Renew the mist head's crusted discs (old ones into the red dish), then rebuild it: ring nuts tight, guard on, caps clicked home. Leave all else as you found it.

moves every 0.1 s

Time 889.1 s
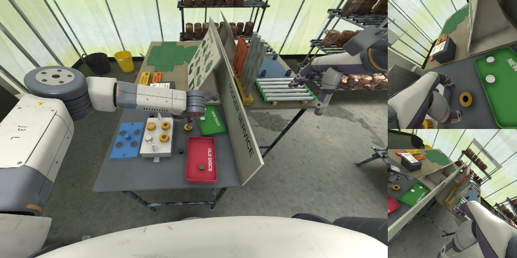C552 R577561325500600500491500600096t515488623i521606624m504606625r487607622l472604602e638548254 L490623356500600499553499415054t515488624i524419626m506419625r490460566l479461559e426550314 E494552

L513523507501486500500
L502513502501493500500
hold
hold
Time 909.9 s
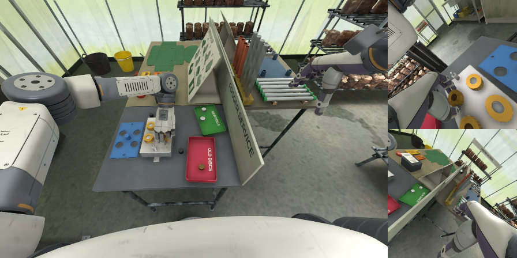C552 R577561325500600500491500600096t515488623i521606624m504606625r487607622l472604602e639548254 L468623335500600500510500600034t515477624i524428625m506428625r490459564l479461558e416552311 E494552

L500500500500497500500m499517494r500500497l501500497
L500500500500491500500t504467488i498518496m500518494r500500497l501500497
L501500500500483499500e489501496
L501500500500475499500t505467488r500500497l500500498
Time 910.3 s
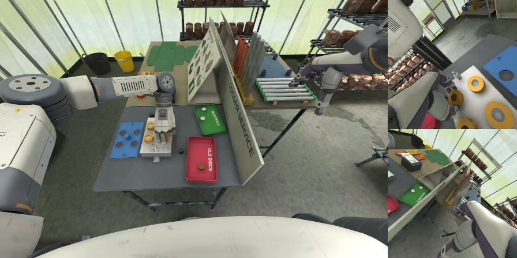C552 R577561325500600500491500600096t515488623i521606624m504606625r487607622l472604602e639548254 L468623335500600500494500600033t511476624i526429625m507428625r490460561l479461555e414552311 E494552

L501500500500467500500l500500498e477499490
L502500500500456500500t510467488m498518493r500499497l500499498
L502500500500450500500e461499480
Re500500500 L502500500500463499500t512466487r500499498l500499499
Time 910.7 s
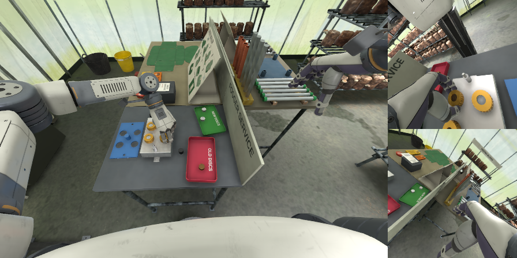C552 R577561325500600500491500600096t515488623i521606624m504606625r487607622l472604602e639548254 L468623335499600500446500584033t513477624i525429625m506430625r490459558l479460553e402553305 E494552

L501500500500484499500
hold
Lt504465487i497517495m500515494r500499499l500499499
hold
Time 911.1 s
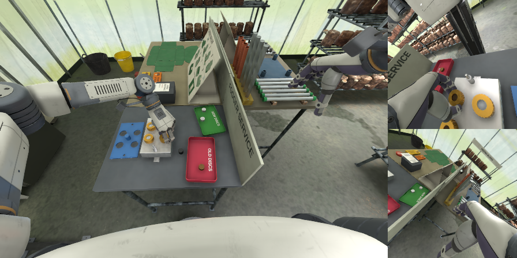C552 R577561325500600500491500600096t515488623i521606624m504606625r487607622l472604602e639548254 L468623336500600500434500575033t517477624i525429625m505431625r490458557l478459552e399552304 E494552

Lt501482496i498509498m500507498
L501501498t501500500i501500500m501500500r500501501l500501501
L500502491t500502500i500498500m500498500
L497502478t500503500i500496500m500496500
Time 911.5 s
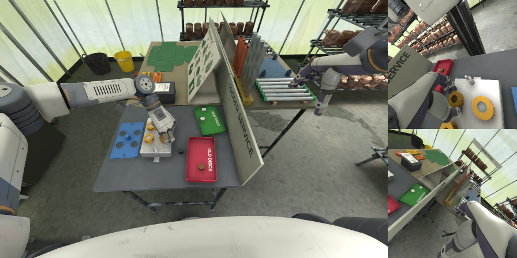C552 R577561325500600500491500600096t515488623i521606624m504606625r487607622l472604602e638548254 L468624333500600500434500575040t516484625i525428625m505429625r490459558l478460552e398552303 E494552

L500501471500500500500t500504499i500494500m500492500r500500502l500500502
L510500473t500499499i500496500m501494500r500500502l501502503
L521500483t499495499i499498500r500499504l501501505
L527500494t496492500r500500504
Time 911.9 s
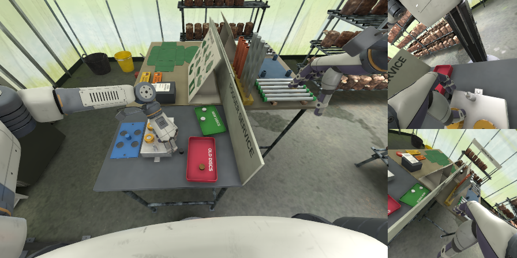C552 R577561325500600500491500600096t515488623i521606624m504606625r487607622l472604602e639548254 L472624325500600500434500575053t525491624i524423625m506423625r490459561l479461556e396552301 E494552

L525500507t492491500r500500504e520499513
L520500519t489490500l500500502
L508500527t485497500r500500502
L493502527t485506500l500500502
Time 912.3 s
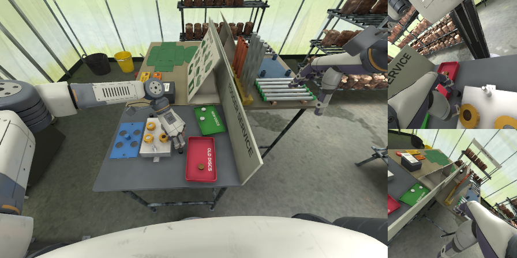C552 R577561325500600500491500600096t515488623i521606624m504606625r487607622l472604602e638548254 L478623331500600500434500575035t515473623i524423625m506423625r490459565l479461559e401552306 E494552

L481502518t489510501r500501501
L475501506t494512501r500501501
L477500493t500509501e484496491
L483500483t506507501
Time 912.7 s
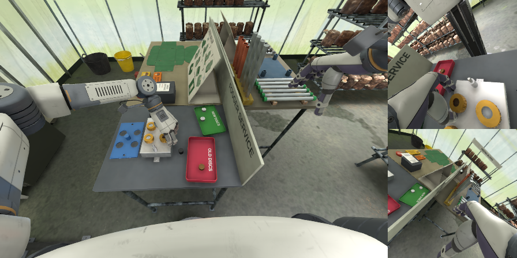C552 R577561325500600500491500600096t515488623i521606624m504606625r487607622l472604602e639548254 L470623332500600500434500575051t502488623i524423625m506423625r490460566l478461560e399553303 E494552

L494499477t510501501
L506500475t513495501
L517500481t512487501
L526500491t505481500
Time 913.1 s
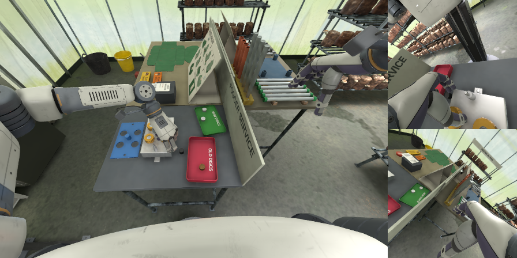C552 R577561325500600500491500600096t515488623i521606624m504606625r487607622l472604602e639548254 L471623325500600500434500575061t520499624i524423625m506423625r490460566l479461560e396552301 E494552

L527499505t497479500
L521499518t490482499e521499513
L509500525t483489499
L494501526t488501500
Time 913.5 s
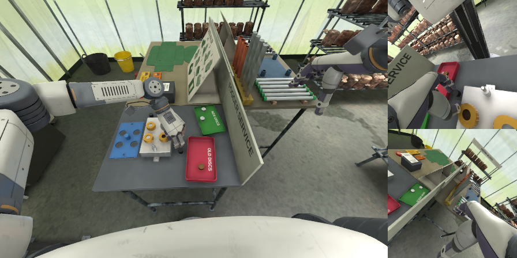C552 R577561325500600500491500600096t515488623i521606624m504606625r487607622l472604602e638548255 L478622330500600500434500575033t520470622i524423625m506423625r490460566l479461560e401551306 E494552

L482502518t491507501
L475501507t495512502
L476501494t499515503
L481501482t507514503e480495488
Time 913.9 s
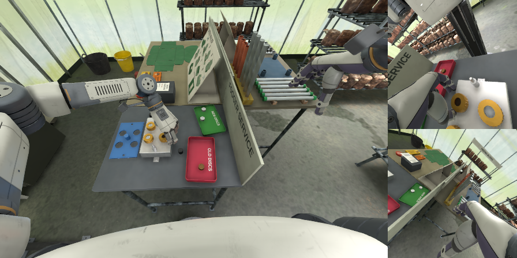C552 R577561325500600500491500600096t515488623i521606624m504606625r487607622l472604602e638548254 L470622333501600501434500575048t500485623i524423625m506423625r490460566l479461560e399552303 E494552

L491501475t512507502
L504501474t517498502
L517500481t515488501
L526500492t508482500
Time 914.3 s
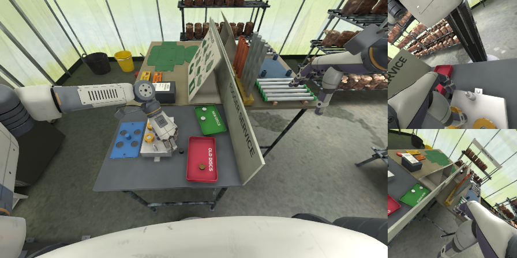C552 R577560325500600500491500600096t515488623i521606624m504606625r487607622l472604602e639548255 L472622325500600500434500575058t525496624i524423625m506423625r490460566l479461560e396551301 E494552

L527499506t500481500
L522499518t492484500e523500514
L512500528t487490500
L497501535t486501501
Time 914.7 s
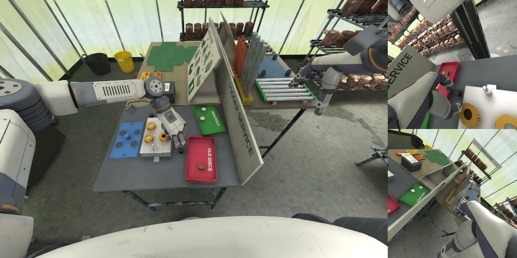C552 R577561325500600500491500600096t515488623i521606624m504606625r487607622l472604602e638548255 L478622332500600500434500575032t522470622i524423625m506423625r490460566l479461560e402552306 E494552

L481502527t488508501
L468500509t491512501e485498492
L471499496t494510500
L484498494t498508500
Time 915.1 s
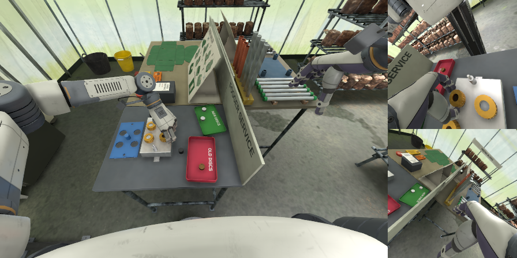C552 R577560325500600500491500600096t515488623i521606624m504606625r487607622l472604602e639548254 L469622335501600500434500575044t510482624i524423625m506423625r490460566l479461560e400551304 E494552

Lt503504501
Lt504501501
Lt504499500
Lt502499500
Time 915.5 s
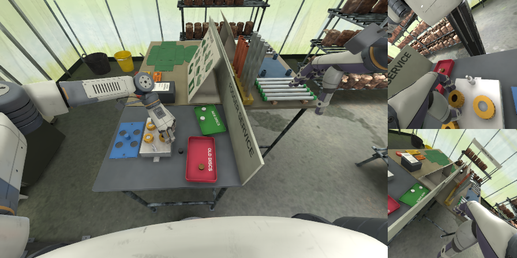C552 R577560325500600500491500600096t515488623i521606624m504606625r487607622l472604602e638548254 L468622335500600500434500575046t514484624i524423625m506423625r490460566l479461560e398551303 E494552

hold
Lt501500500
L500501500
hold
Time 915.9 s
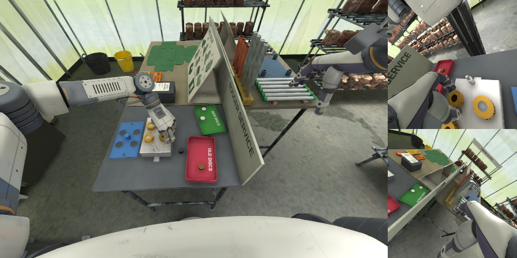C552 R577560325500600500491500600096t515488623i521606624m504606625r487607622l472604602e638548254 L468622335500600500434500575046t515484624i524423625m506423625r490460566l479461560e398551303 E494552

hold
hold
L500500499500499500500t500495500i500505500m500504500
L500500500500498500500
L500500500500498500500i500505500m500504500
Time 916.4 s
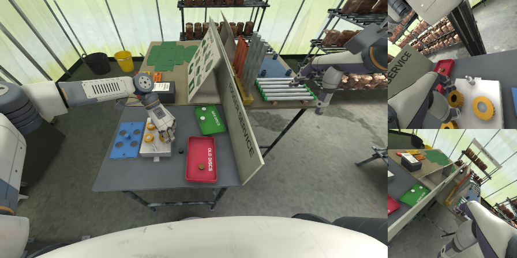C552 R577560325500600500491500600096t515488623i521606624m504606625r487607622l472604602e638548254 L468622335500600500433500574040t515481624i524427625m506426625r490460566l479461560e398552303 E494552

L500500500500498500500t500501500i500505500m500504500
L500500499500497500500i500505500m500504500
L500500500500494500500i500500499m500504500
L500500500500475500500i500499500m500504500
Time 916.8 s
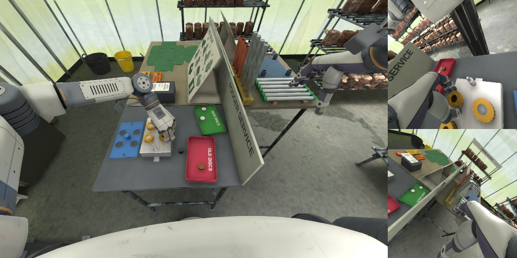C552 R577560325500600500491500600096t515488623i521606624m504606625r487607622l472604602e638548254 L468622335500600500427500569038t515483624i524429625m506430625r490460566l479461560e397552302 E494552

L499500500500455500500m500504500e469492476
L499499500500443500500t501494500i500503500m500501500
L499499500500443500500t501486498i499507499m500505498r500500498l500500498e470477473
L500500500500452499500t502479495i499511497m500510496r500500497l501500497
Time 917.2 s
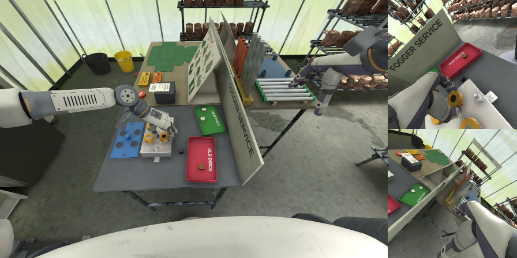C552 R577561325500600500491500600096t515488623i521606624m504606625r487607622l472604602e639548254 L468623335499600500400499501036t514480624i524430625m506429626r490460565l478461559e385547293 E494552

L500500500501463499500t502479495m499512495
L501500500501470500500t502479495i499511497m499513495r500500497l501499497e502466496
L500499500500472500500t502485497i499507499m499510497r500500497e515453503
L500499500500475500500l501500498e519455505
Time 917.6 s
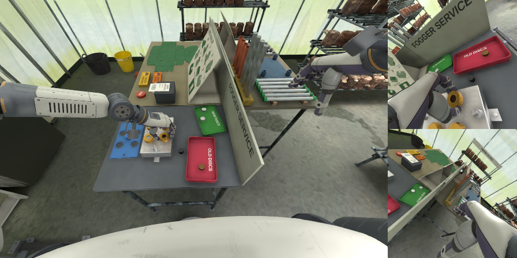C552 R577561325500600500491500600096t515488623i521606624m504606625r487607622l472604602e639548254 L468622335500600500409500460035t515480624i524431625m506430625r491460561l479460555e385533291 E494552

L500499500500479500500r500500497l500500498e513472503
L500500499499481499500l500500498
L500500499499481499500t502484497m500510497r500499497l500500498e488518495
L500500499500480500500t503481496i499509498m500511496l500499498
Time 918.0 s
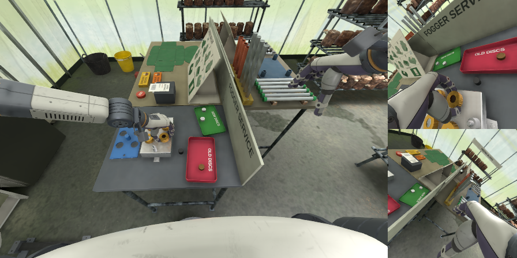C552 R577561325500600500491500600096t515488623i521606624m504606625r487607622l472604602e639548254 L468623335500600499422500437034t513480624i524431625m506430625r491460558l479460553e386529290 E494552

L500500499500480500500t504479496m500512496r499499498e484535494
L501500499500473501500t504478495i499510497r499499499e486543496
L500500499500459501500m500513496r499499499l500499499e493552501
L499499500500457500500t505479495r500498499
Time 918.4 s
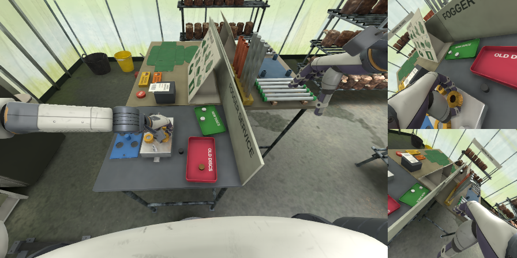C552 R577561325500600500491500600096t515488623i521606624m504606625r487607622l472604602e639548254 L468622335499600500449499414034t513479624i524431625m506430626r490459557l478459552e382545289 E494552

L500497499500473499500
L500495499500490500500
L500492499
L501491499
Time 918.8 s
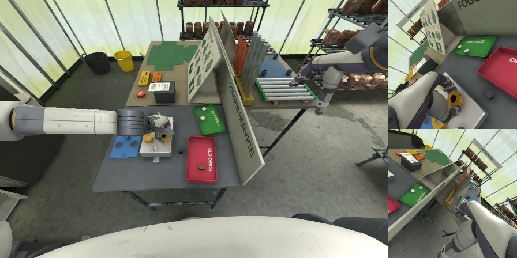C552 R577560325500600500491500600096t515488623i521606624m504606625r487607622l472604602e639548254 L468621335500600500471500404034t515479624i524431625m506429626r490457556l478459551e383549291 E494552

L501491499
hold
hold
L501492499501501500500t503484496i498509498m499512495
L501493499501503500500t501494499i499503499m500505498
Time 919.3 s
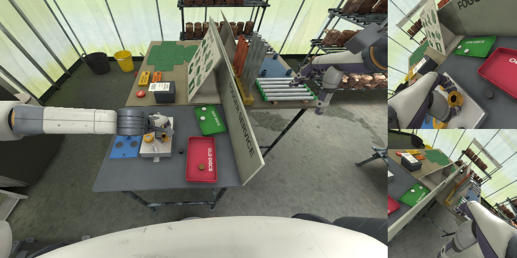C552 R577560325500600500491500600096t515488623i521606624m504606625r487607622l472604602e639548254 L468621334500600500470500404034t515479624i524431625m506429626r490457556l478459551e383549290 E494552

L500497499501507500500t500501500i500499500m500499500
L500502499500513500500t500503500i501497500m501497500
L499505499499525501500t499505500i501495500m500495500e493492492
L499505500499536501500t499506500i500493500m500493499r500501502l501502502e496476494
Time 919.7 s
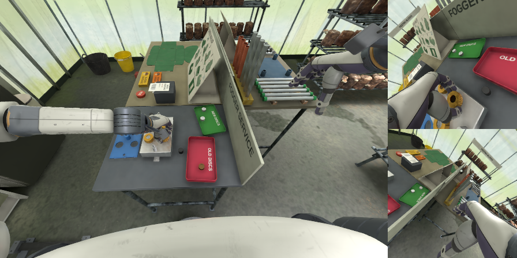C552 R577560325500600500491500600096t515488623i521606624m504606625r487607622l472604602e638548255 L468621335500600500458500409039t515481624i524428625m506426627r490457556l478459551e381548289 E494552

L499501501500535500500t500502500i499495500r500502506l500502505e499472496
L500499501500520499500m500498499r500501505l501502505
L500500500500507499500m500501499r500501503l500501503
L500500500m500502500r500500502l500500502
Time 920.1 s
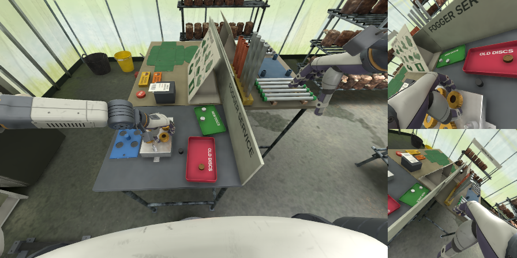C552 R577561325500600500491500600096t515488623i521606624m504606625r487607622l472604602e638548254 L468622335500600500427500432048t515484624i524423625m506421625r490459561l479461556e381541288 E494552

Lr500500502l500500502
Lt500496500i500503500m500503500r500501505l501500503
L500500500500499500500t500495500i500505500m500505500r500501504
L500500500500498500500m500505500
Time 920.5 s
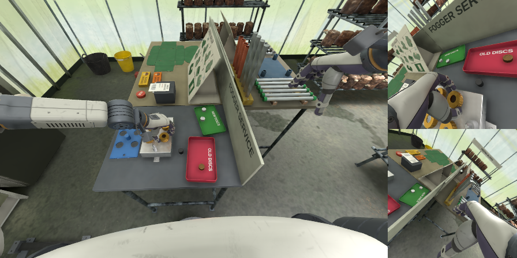C552 R577561325500600500491500600096t515488623i521606624m504606625r487607622l472604602e639548254 L468622335500600500427500432042t515482624i524425625m506425625r490460566l479461559e381541288 E494552

L500500500500497500500t500501500i500505500m500505500l500500501
L500500500500497500500i500505500m500505500
L500500500500497500500i500505500m500501500
L500500500500497500500i500505500
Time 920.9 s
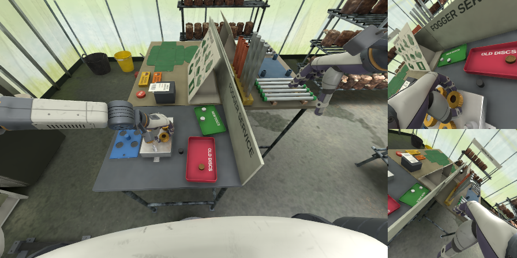C552 R577561325500600500491500600096t515488623i521606624m504606625r487607622l472604602e638548254 L468622335500600500430500429038t515482624i524430625m506429626r490460566l479461560e380542288 E494552

L500501499499483501500t501493499i500502499m500504498r500500499l500500499
L499501499499465501500t501485497i499505498m500508497r500500497l500500498
L499501500500452500500t502479495i498509497m500511496l501500497
L499500500501445500500t502480496i498510498m499512497r500500497
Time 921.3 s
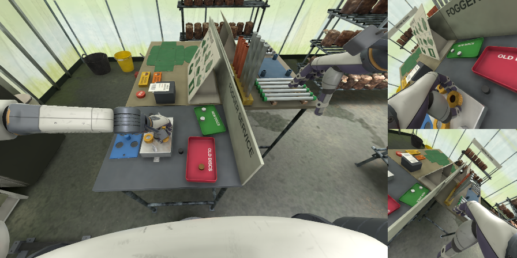C552 R577561325500600500491500600096t515488623i521606624m504606625r487607622l472604602e638548254 L468622335500600499463499407034t516479624i524431625m506428625r490460564l479461558e382548290 E494552

L500500500501442500500t501481496r500500497l501499497e534518531
L500500500500441500500t500482496m500512496r500500497
L500500500500440501500t499482496i499511497r500500497l500500498e548516533
L500501499499440501500m500512496r500500497l500500498e551510530
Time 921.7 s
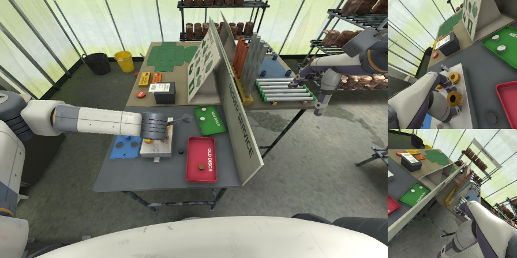C552 R577561325500600500491500600096t515488623i521606624m504606625r487607622l472604602e638548254 L468623335501600500534499406034t516478624i523431625m506429625r490460561l479460555e397556302 E494552

L501501498499441501500e550490527
Re501499499 L501500498499441501500r500499497l500499498e549473523
L501499498499451501500e541469516
L501497498499473501500e524477508
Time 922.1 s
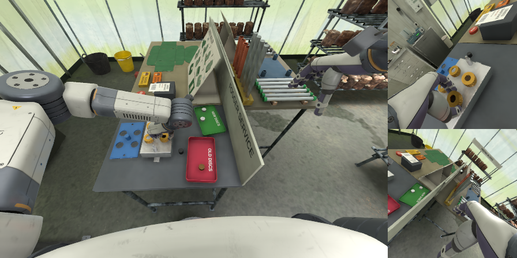C552 R577561325500600500491500600096t515488623i521606624m504606625r487607622l472604602e639548254 L468622335500600500594500467034t516478624i524431625m506429625r491459557l479460552e416549311 E494552

Re500500500 L501495498499491500500t499482496r499499499l500499499e510483502
L501493498e504485500
L501494499e501487499
L501496500t500481495i499509498r500498499l500499499
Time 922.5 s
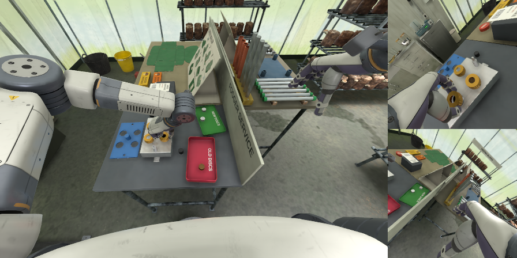C552 R577561325500600500491500600096t515488623i521606624m504606625r487607622l472604602e639548254 L468620335500600500597500475034t515479624i524432625m506429625r490459557l478459552e419543312 E494552

hold
hold
hold
L502493502500502500500e503491500
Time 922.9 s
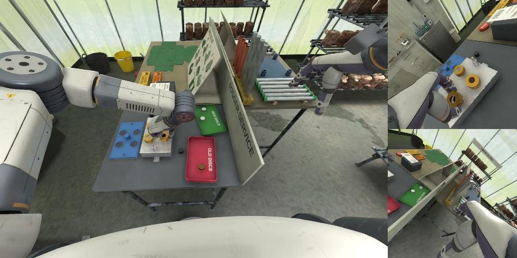C552 R577561325500600500491500600096t515488623i521606624m504606625r487607622l472604602e639548254 L468619335500600500597500474034t515479624i524432625m506429625r490457556l478458551e419542312 E494552

L506488505500504500500e506485500
L518487515501511500500
L530493524500519500500
L538501532500527500500
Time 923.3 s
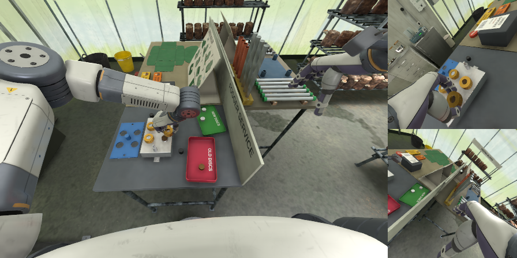C552 R577561325500600500491500600096t515488623i521606624m504606625r487607622l472604602e639548254 L475616340500600500592500460034t515479624i524432625m506429625r490457556l478458551e424538313 E494552

L539511533500531500500
L537521532500533499500e523508505
L534528528501532499500
L526533522501527500500
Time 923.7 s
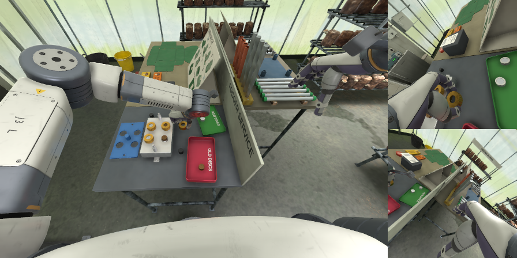C552 R577561325500600500491500600096t515488623i521606624m504606625r487607622l472604602e639548254 L490623353500600499566500425034t515479624i524432625m506429625r490457556l478458551e433541314 E494552

L517534514501521500500
L508526507500512499500
L503517502500505499500
L500508501e497510500
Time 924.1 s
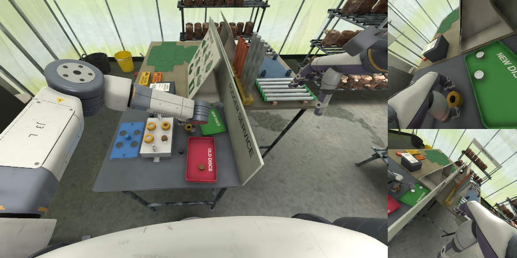C552 R577561325500600500491500600096t515488623i521606624m504606625r487607622l472604602e639548254 L495633357500600499550499414034t515479624i524432625m506429625r490457556l478458551e436548315 E494552

L500503500
hold
hold
L500501499t500485497i499506499m500509497
